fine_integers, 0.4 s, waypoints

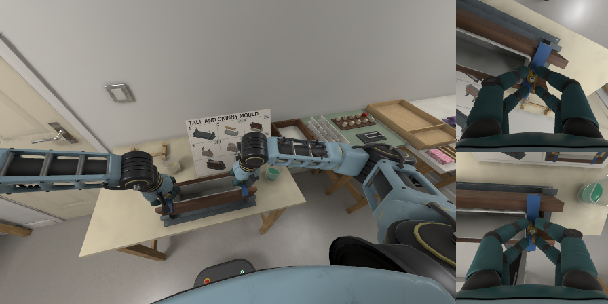R 397 -139 1066, 19 0 -98, 5 -100 1, 8, tips 18 -12 131, 19 12 131, -19 13 131, -19 -12 131. L 399 138 1066, 19 0 -98, -35 93 -7, 8, tips 19 12 131, 19 -12 131, -19 -12 131, -19 12 131. Base. Head -13 50. Camera 129 -18 1572, 62 -15 -77, -23 -97 0
39745,-13911,106604,31235,752,3003,836,1822,-1236,13097,1857,1219,13103,-1857,1260,13115,-1857,-1231,13106,39944,13802,106641,-5335,29034,-483,770,1862,1236,13122,1857,-1154,13055,-1857,-1234,13085,-1857,1239,13125,0,0,0,-2333,8759

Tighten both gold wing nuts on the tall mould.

39350,-13960,108499,29617,8441,2840,739,1817,-1143,13058,1857,1179,13096,-1857,1150,13113,-1857,-1167,13098,39551,13787,108566,-12521,26933,-1201,761,1861,1204,13093,1857,-1179,13112,-1857,-1206,13122,-1857,999,13033,3,2,-2,-2319,8744
